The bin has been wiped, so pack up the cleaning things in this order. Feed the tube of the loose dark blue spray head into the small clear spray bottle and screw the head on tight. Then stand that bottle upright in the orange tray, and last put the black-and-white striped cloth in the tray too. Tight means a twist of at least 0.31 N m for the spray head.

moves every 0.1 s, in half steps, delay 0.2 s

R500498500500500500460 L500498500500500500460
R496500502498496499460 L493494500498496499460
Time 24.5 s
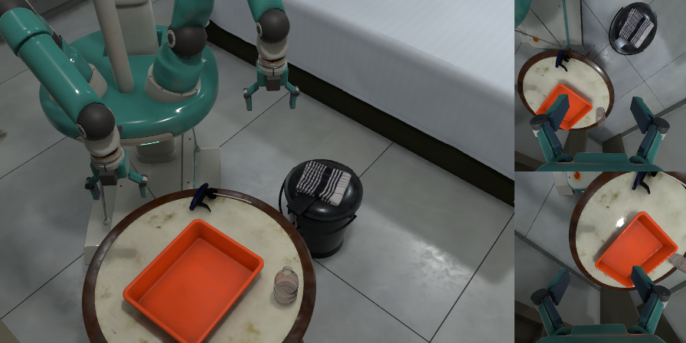C549 R420725424500600500600500507096e374637471 L507708482500600500600500507096e479615538

R489502503497488498460 L483488501497488498460
R481504505494480494500 L471482501495480497460
R477508507491474492461 L462476500496472495467
R473510509489470491500 L455474501494468494500
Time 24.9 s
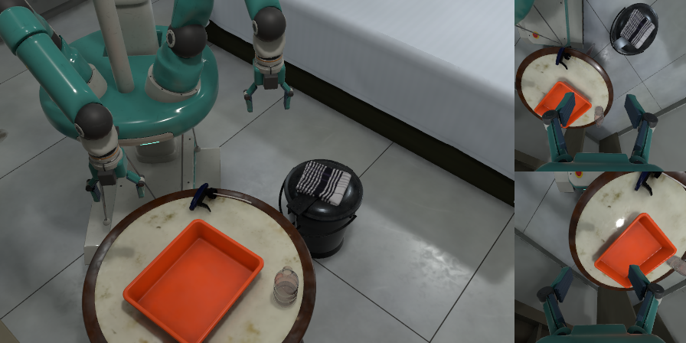C549 R418726425502600498599498516077e371636472 L504707482502600498599499515067e478614542

R471510508489468491500 L453472499491468495500
R471510508489468491500 L453472499491468495500
R471512508489468491500 L453472499493466496500
R471512508489468491500 L453472499493466496500
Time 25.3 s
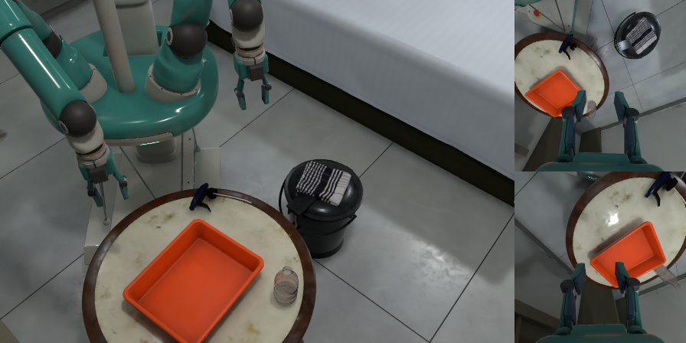C549 R411729427512599490591493541050e364631474 L493700482508599494591495542048e475614550

R472510507489468491500 L453472499494466494500
R472510507488468493500 L453472499494466494500
R471510508488470493500 L453472499493466496500
R471510508489470491500 L453472499491464495500
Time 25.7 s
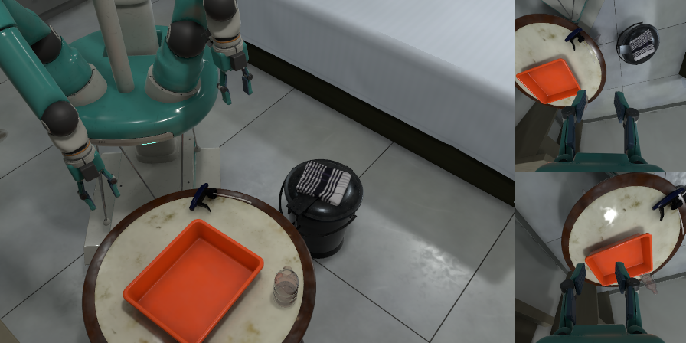C549 R406732428520597486579492560050e356629476 L484695482514599492579494561048e477616555

R471510508491468492500 L452472501491464495500
R471512508491466492500 L453472499493466496500
R471512508489468491500 L453472499493466496500
R471512508489468491500 L453474499493466496500
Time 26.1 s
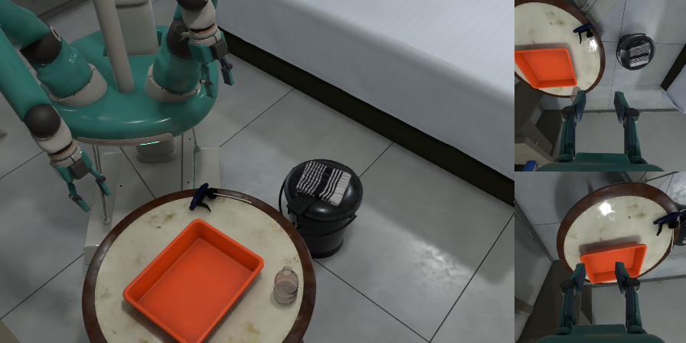C549 R400735430529594485562493578050e349629476 L474689482521597490561495579048e482618555

R471510508489468491500 L456476499493468496500
R471510508489468491500 L463478499495474497500
R472510507488470493500 L472482499497480498500
R477508507491474495500 L483490501498488499500
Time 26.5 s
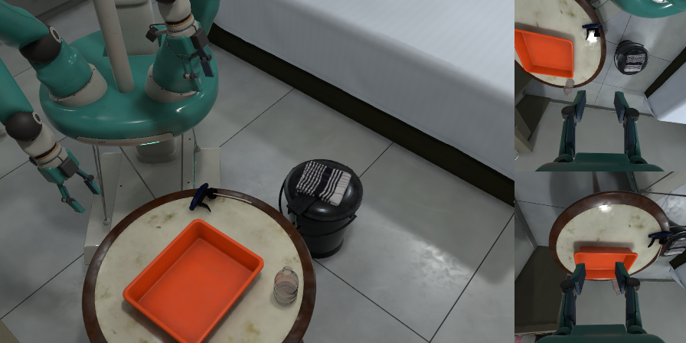C549 R394737431540591485542496591050e341630476 L464684481527596491541497591048e483617549

R484504507493478496500
R491502504495486497500 L499498502
R496500502
hold
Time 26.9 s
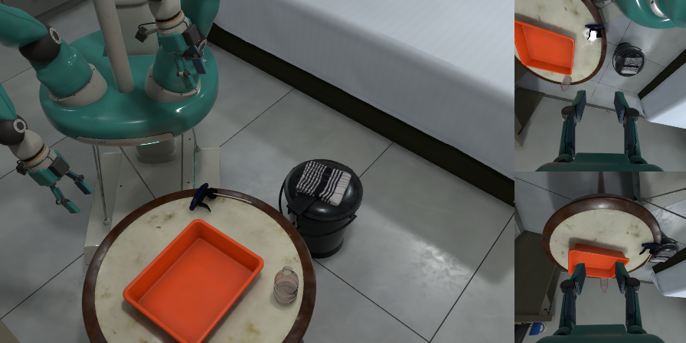C549 R390739432545588487528500596050e337631476 L462683481528596492536498593048e483617547

hold
hold
hold
hold
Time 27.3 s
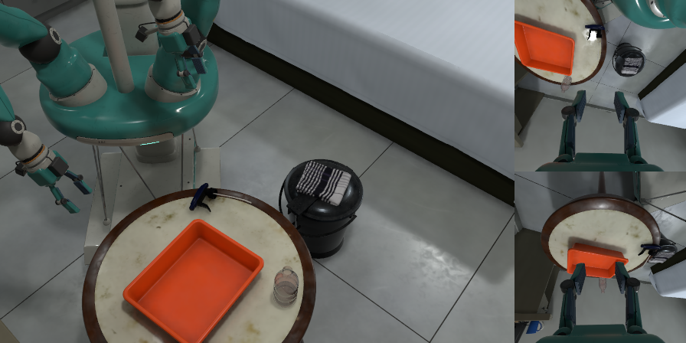C549 R390739432545588487527500596050e337631476 L462683481528596492536498593048e483617547

R499496502 L500496500
hold
R500496500
hold
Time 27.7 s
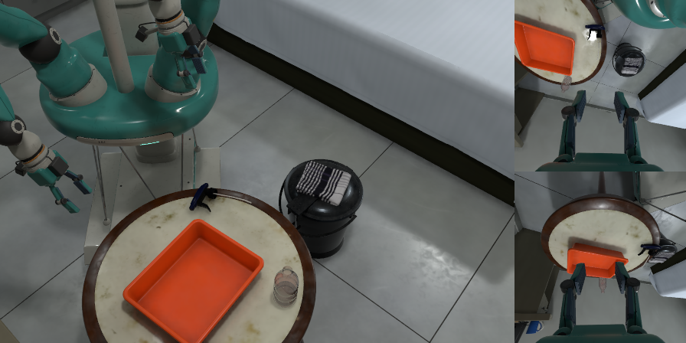C549 R390739433545588487527500596050e337631476 L462683481528596492536498593048e483617547

hold
hold
hold
L500502500
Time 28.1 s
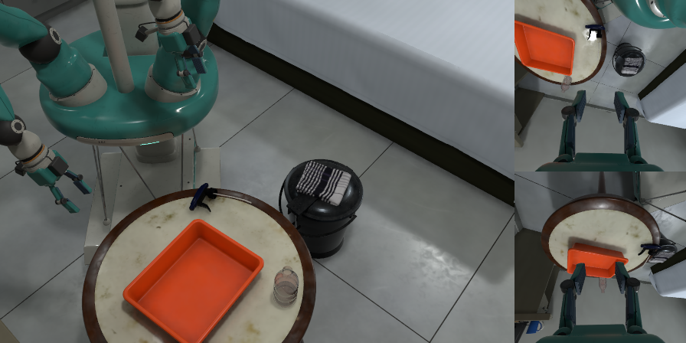C549 R390739432545588487527500596050e337631476 L462683481528596492536498593048e483617547

Re500504504 L500504500e500508500
L500506500e500512500
Re498506511 L499508502e500514500
R500494500e498506511 L499512502e500514500
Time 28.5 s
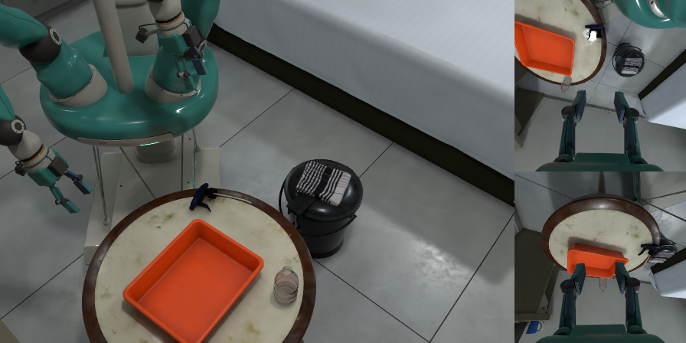C549 R390739432545588487527500596050e337631477 L462684481528596492536498593048e483618547

Re498510511 L501516503e500518500
Re497512512 L502518501e500520500
Re499512513 L500520500e500522500
Re498514515 L500522500e498524499
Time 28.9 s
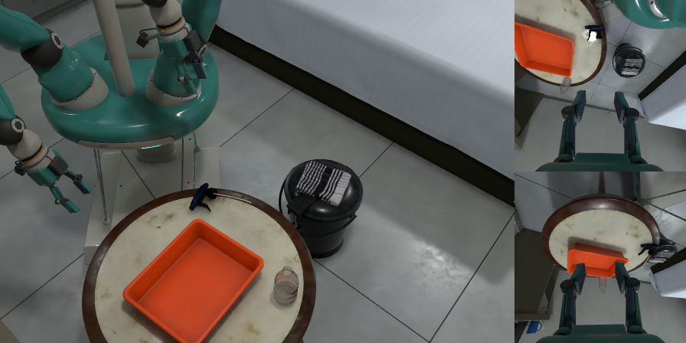C549 R390739432545588487527500596050e337633479 L462689481528596492536498593048e483622547

Re497516517 L500524500e500528500
Re496518518 L500526500e500530500
Re497520520 L499528502e500532500
Re497520520 L499530502e500532500
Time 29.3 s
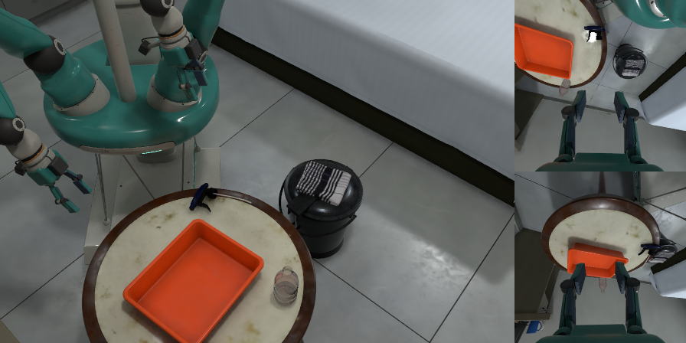C549 R390739432545588487527500596050e336636483 L462694481528596492536498593048e483628547

Re497524520 L500532500e500534500
Re496526521 L500534500e500538500
Re496528521 L500536500e500540500
Re496528521 L500536500e500540500
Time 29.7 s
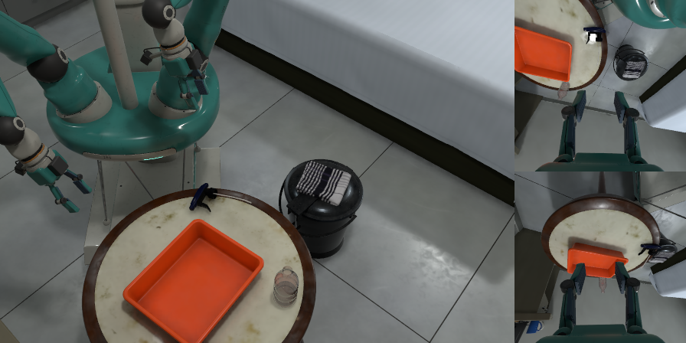C549 R390739432545588487527500596050e336641488 L462702481528596492536498593048e483635547

Re496530521 L502538501e500540500
Re496532521 L501540503e500540500
Re497532520 L499540502e500540500
Re497532520 L500542500e498540499
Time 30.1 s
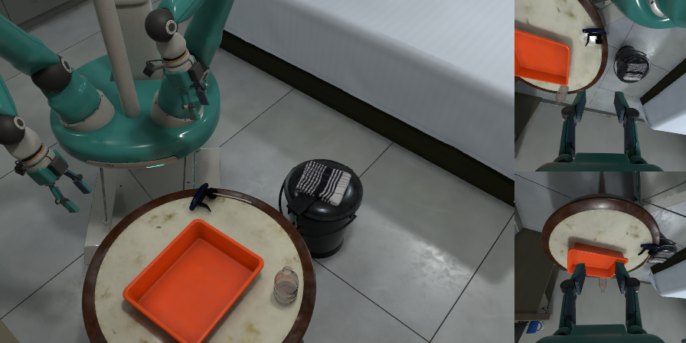C549 R390739432545588487527500596050e335647493 L462711481528596492536497593048e483644547

Re497534517 L500544500e498540499
Re497534517 L500544500e498540499
Re498534515 L500542500e498540499
Re498534515 L500540500e500540500
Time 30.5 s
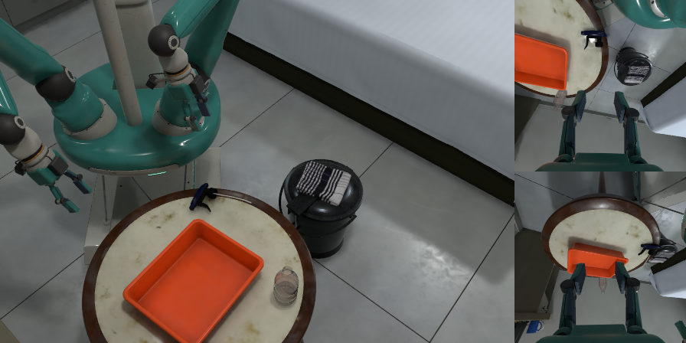C549 R390739432545588487527500596050e334654497 L462721481528596492536498593048e483653547

Re498536515 L499538502e500540500
Re499536513 L499538502e500542500
Re499538513 L500540500e500542500
Re498538511 L502540501e500542500
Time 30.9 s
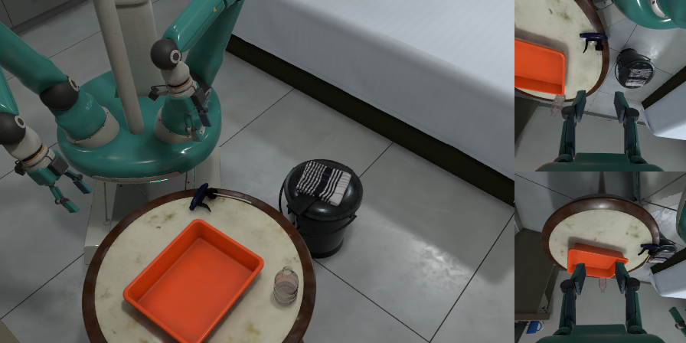C549 R390739432545588487527500596050e334662500 L462730481528596492536498593048e483662547

Re498538511 L502538501e500542500
Re499538509 L499536502e500542500
Re499538509 L499538502e500542500
Re500538507 L500538500e500540500
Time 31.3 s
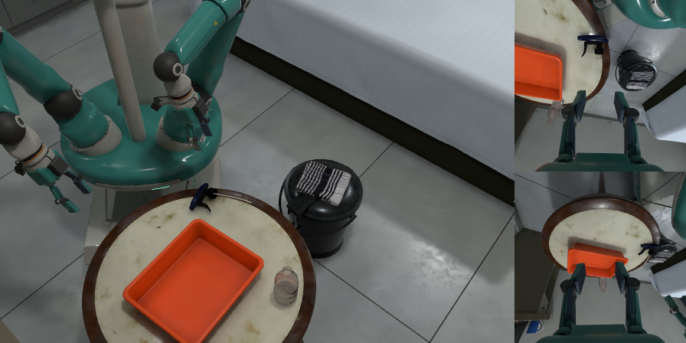C549 R390739432545588487527500596050e333670503 L462739481528596492536497593048e483671547

Re501538506 L500538500e498540499
Re501538506 L500538500e498540499
Re501540503 L500538500e500540500
Re501540503 L500538500e500540500
